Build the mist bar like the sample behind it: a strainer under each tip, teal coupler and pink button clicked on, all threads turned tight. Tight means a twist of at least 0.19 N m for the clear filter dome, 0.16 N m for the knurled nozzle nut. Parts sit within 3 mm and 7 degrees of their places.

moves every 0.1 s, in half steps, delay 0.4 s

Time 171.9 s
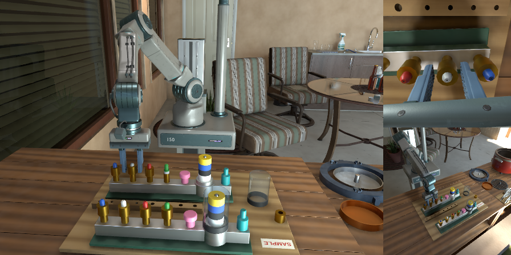C520 R454606439499600500400499498036e449504516

R502500499499520498500e490506502
R502500499499548498500e492504502
R502500499499576498500
R502500499499596498500
R502500499499606498500
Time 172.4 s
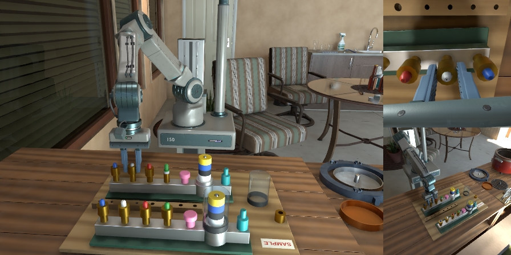C520 R454606439500600500400500498027e449504516

R502500499499608498500
R502500499499610498500
R500500500497610499500
R500500500497610499500
R500500500497610499500
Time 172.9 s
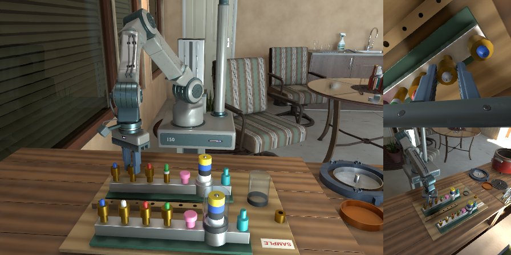C520 R454606439500600500424499565027e453502515

R501500502497610499500
R501500502497610499500
R501500502500608500500
R501500502500608500500
R501500502500610500500
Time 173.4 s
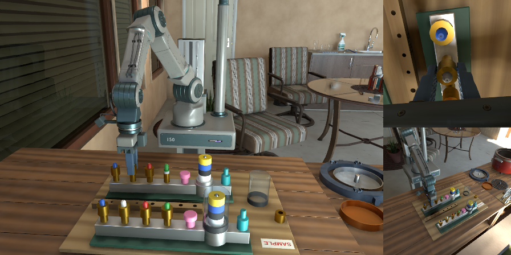C520 R454606439500600500527500596027e464498512

R501500502500610500500
R501500502499610498500
R501500502499610498500
R499500503499608498500
R499500503499608498500
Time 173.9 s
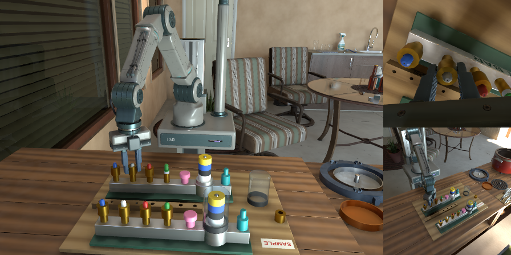C520 R454606439500600500593500537027e471498510

R499500503499610498500
R501500502499610498500
R501500502499610498500
R501500502499610498500
R501500502499610498500
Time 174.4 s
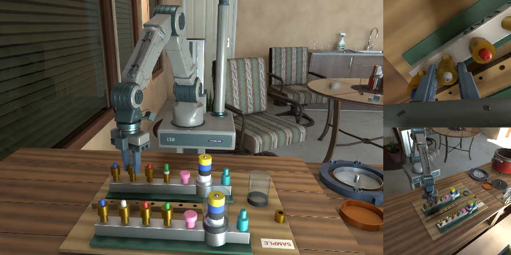C520 R454606439500600500580500440027e479497508

R501500502499610498500
R501500502500608500500
R501500502500608500500
R500500500500610500500
R500500500500610500500
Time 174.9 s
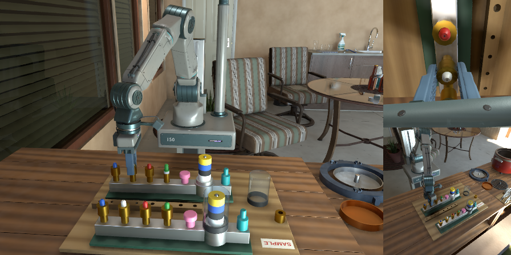C520 R454606439500600500489500401027e487499505

R500500500500610500500
R500500500500610500500
R500500500500608500500
R500500500500608500500
R500500500500596500500e543526483
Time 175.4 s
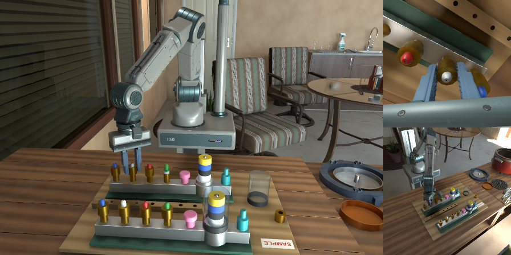C520 R454606439500600500409500458027e496501501

R500500500500574500500e550534479
R500500500500544500500e540530482
R500500500500518500500
hold
hold
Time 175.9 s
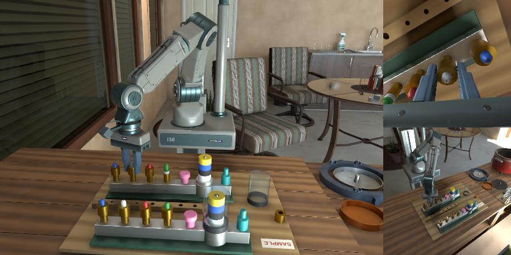C520 R454606439500600500415500553027e506507497

R500500500500500500510
hold
hold
hold
R500500500500492500500
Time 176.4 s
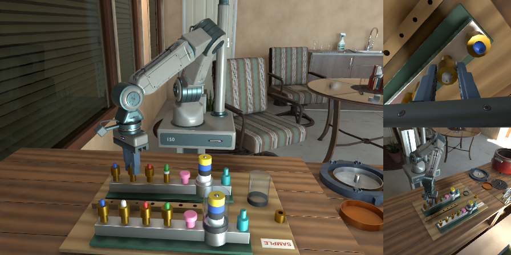C520 R454606439500600500427500569027e511511495

R500500500500466500500
R500500500500438500500
R498500501500414500500
R498500501500398500500
R501500502500392500500
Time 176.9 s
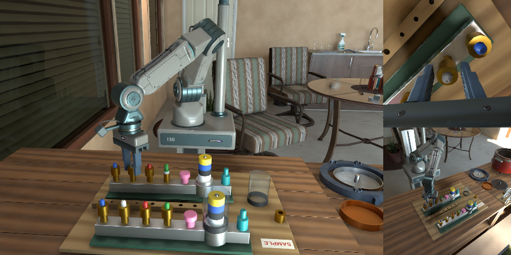C520 R454606439500600500424500565037e511510495

R500500500498390501500
R498500501500390500500
R498498501500392500500
R500498500500392500500
R500500500500390500500
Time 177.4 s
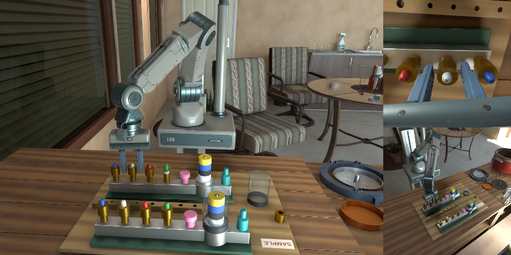C520 R454607439500600500404500473037e502504499

R500500500500390500500
R500500500500390500500
R500498500500390500500
R500498500500392500500
R500500500500392500500
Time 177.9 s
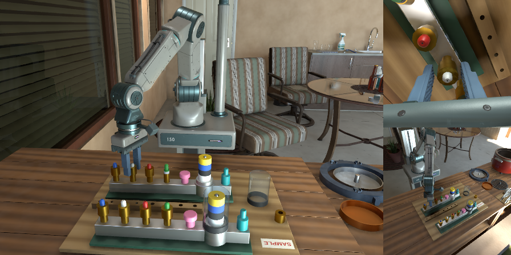C520 R454607439500600500464500407037e495501502

R500500500501390502500
R500500500501390502500
R502500499500392500500
R500500500500392500500
R500500500500390500500
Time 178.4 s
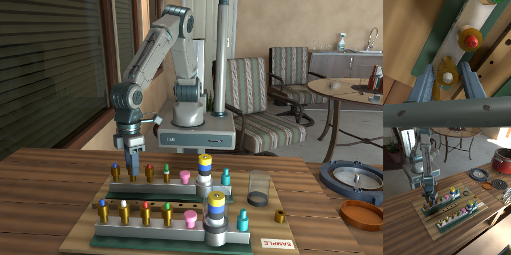C520 R454607439500600500561500421037e486498505

R501500502500390500500
R500500500501390502500
R500500500501390502500
R502500499500392500500
R501500502500392500500
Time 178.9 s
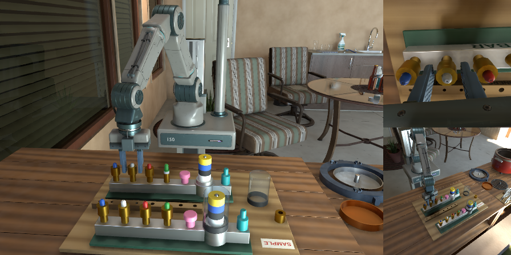C520 R454607439500600500599500512037e477497508

R501500502500390500500
R500500500501390502500
R500500500501392502500
R500500500500392500500
R500500500500390500500
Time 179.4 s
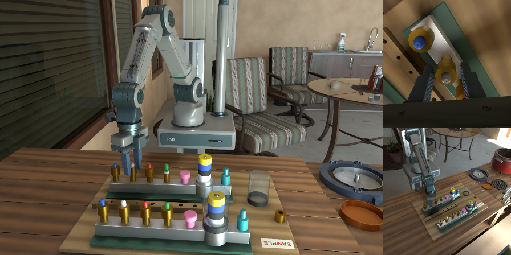C520 R454607440500600500541500591037e469498511

R500500500500390500500
R500500500500390500500e475508507
R500500500500392500500
R500500500501396502500
R498500501501416502500e456518509
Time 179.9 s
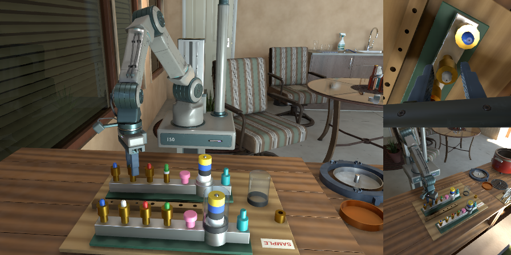C520 R454607439500600500443500582037e460499513

R499500498500440500500
R498500501500470500500
R502500499
hold
R500500500499500498481
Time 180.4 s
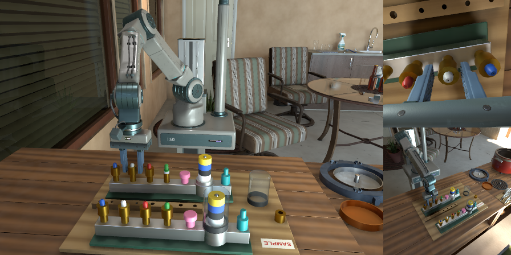C520 R454607439500600500400500507037e452503515

hold
hold
hold
R503500501500508500500e494504501
R503500501500534500500e490506502
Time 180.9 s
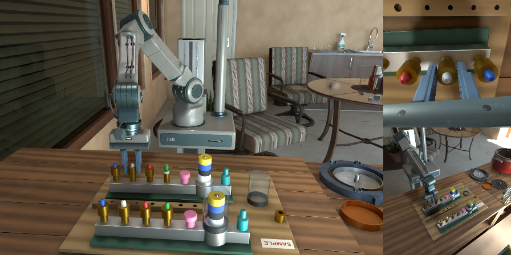C520 R454607439500600500400500498026e449504516

R503500501500562500500
R503500501500586500500
R503500501499602498500
R503500501499610498500
R503500501499612498500
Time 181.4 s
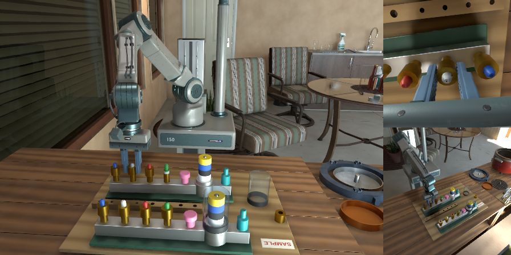C520 R454607439500600500401500515026e448504516

R503500501499612498500
R503500501499610498500
R503500501499610498500
R503498501499612498500
R503498501499612498500
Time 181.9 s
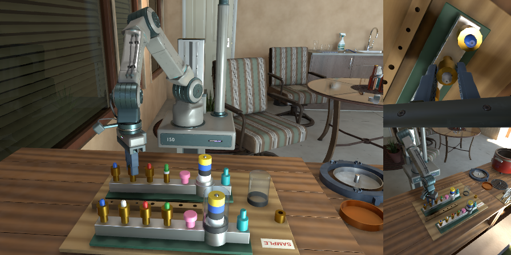C520 R454607439500600500456500590026e456501514

R503498501499610498500
R501498502497610499500
R501498502497610499500
R501498502497612499500
R501500502497612499500
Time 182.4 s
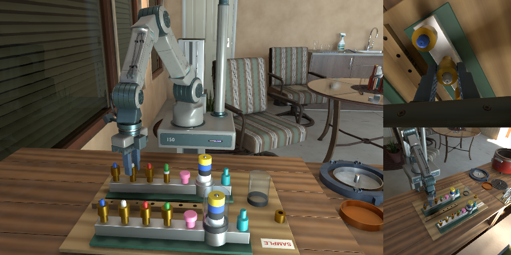C520 R454607439499600501554500584026e465498512

R501500502497610499500
R501500502499610498500
R501500502500612500500
R501500502500612500500
R501500502499610498500
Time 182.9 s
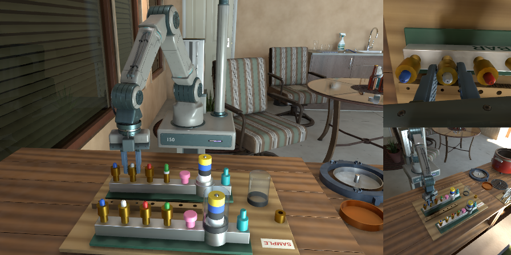C520 R454607439500600500600500497026e473498509

R501500502499610498500
R501500502499610498500
R501500502499610498500
R501500502499610498500
R501500502499610498500
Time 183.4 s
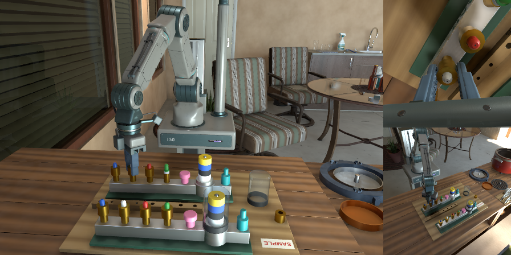C520 R454607439500600500549500413026e482498506

R501500502499610498500
R501500502499610498500
R501500502500610500500
R501500502500610500500
R501500502500610500500
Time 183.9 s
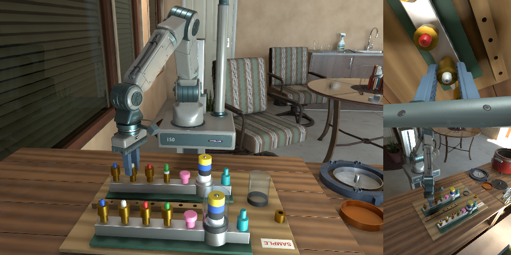C520 R454607439500600501450501413026e490500503

R501500502500608500500
R501500502500608500500
R500500500500604500500
R501500502500586500500e539524484
R501500502500560500500e546534481
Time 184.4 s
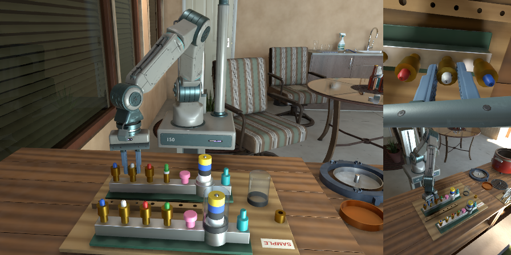C520 R454607439500600500400500498026e499503500

R501500502500530500500
R501500502500510500500
hold
hold
R501500502500498500510
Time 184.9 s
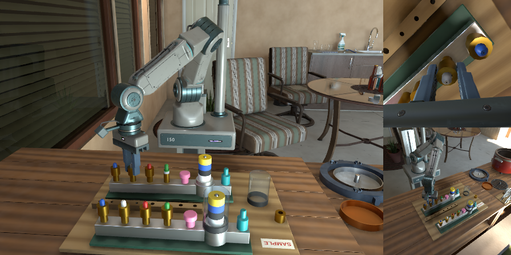C520 R454607439500600500426500567026e509509496

hold
hold
hold
R499500498500492500500
R500500500500466500500
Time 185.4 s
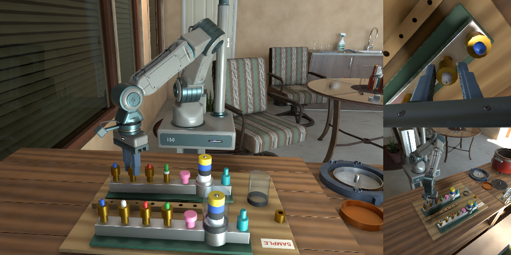C520 R454607439500600500428500569036e511510495

R500500500500438500500
R498498501500414500500
R498498501500398500500
R500500500500392500500
R500500500500390500500
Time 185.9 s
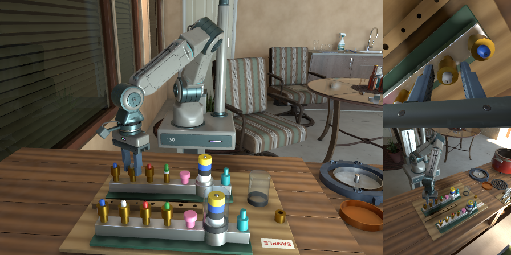C520 R454607439500600500417500555036e510510496

R498500501498390501500
R498500501500392500500
R500498500500392500500e473488508
R499500498500390500500
R500500500500390500500
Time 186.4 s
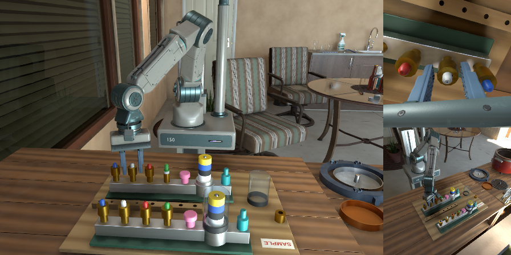C520 R454607439500600500407500463036e501504499

R500500500500390500500
R500498500500390500500
R500498500500392500500
R500500500500392500500
R500500500500390500500
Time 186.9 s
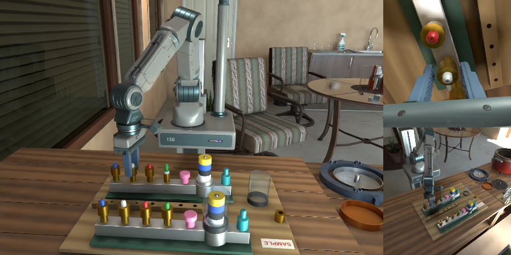C520 R454607439500600500494500400036e491500503

R500500500500390500500
R500500500501392502500
R502500499501392502500
R503500501500390500500
R501500502500390500500
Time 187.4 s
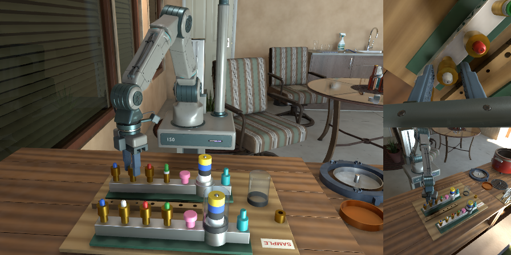C520 R454607439500600500582500443036e482498506

R500500500500390500500
R500500500500390500500
R500500500500392500500
R500500500500392500500
R500500500501390502500
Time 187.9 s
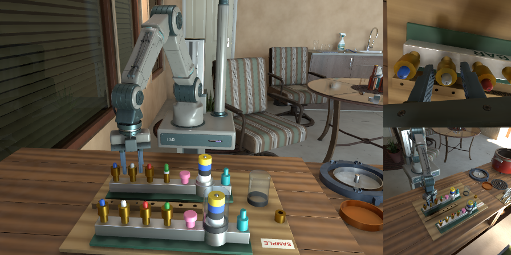C520 R454607440500600500595500532036e476498508

R500500500501390502500
R501500502500392500500
R500498500500392500500
R500498500500390500500
R500500500500390500500
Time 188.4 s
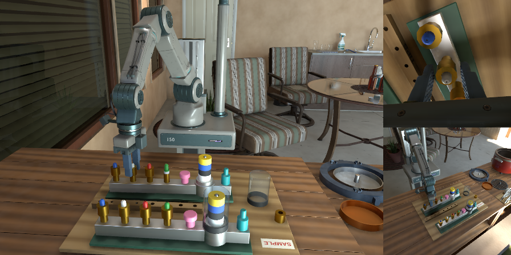C520 R454607439500600500522500598036e467498511

R500502500500390500500
R500500500500392500500
R500500500500396500500
R500502500500416500500e460518509
R500500500500440500500e458520508
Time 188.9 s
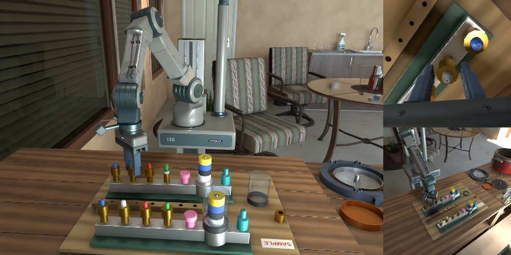C520 R454607440500600500428500569036e459500514

R498500501500470500500
hold
R502500499500500500500
R502500499500500500481
hold
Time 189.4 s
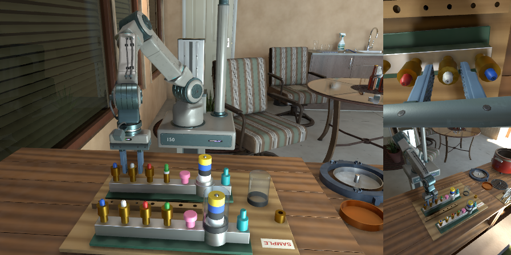C520 R454607439500600500400500499036e447505516

hold
hold
R503500501500508500500e495504503
R503500501500534500500e490506502
R503500501500562500500
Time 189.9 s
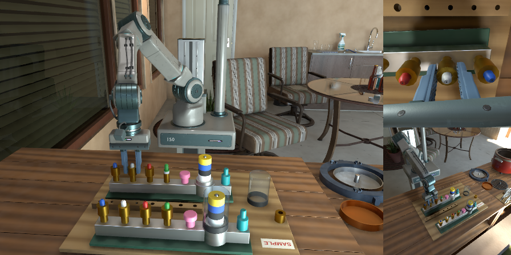C520 R454607439500600500400500498027e448505516

R503500501500586500500
R503500501499602498500
R503500501499610498500
R503500501499612498500
R503500501499610498500
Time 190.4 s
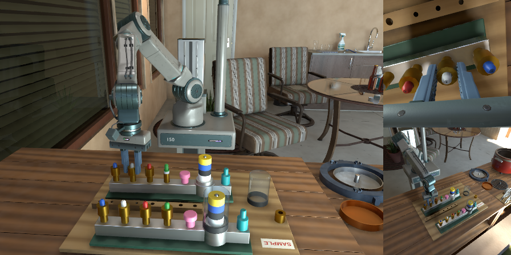C520 R454607439500600500405500530027e447505516

R503500501499610498500
R503500501497612499500
R503500501497612499500
R503500501497610499500
R503500501499610498500
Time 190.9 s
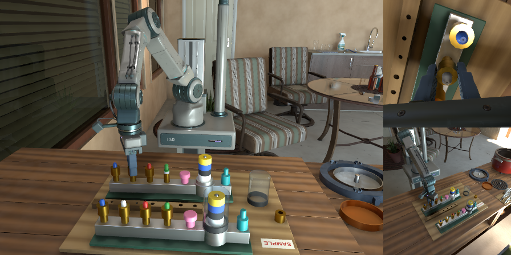C520 R454607439500600501474499597027e456501514

R503500501500612500500
R503500501500612500500
R501500502500610500500
R501500502499610498500
R501500502499612498500
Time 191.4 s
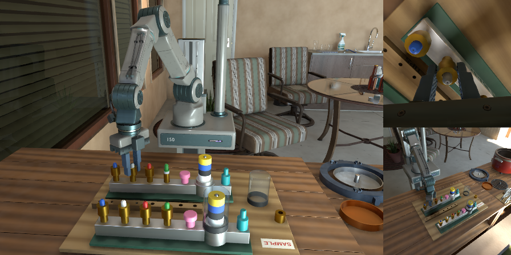C520 R454607439500600500569500572027e465499511

R501500502500612500500
R501500502500610500500
R501500502499610498500
R501500502499612498500
R501500502499612498500
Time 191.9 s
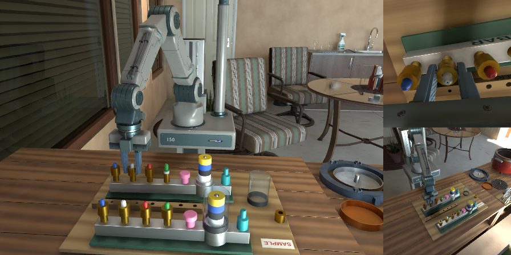C520 R454607439500600500597500478027e474498509

R501500502499610498500
R501500502499610498500
R501500502500612500500
R501500502500612500500
R501500502500612500500
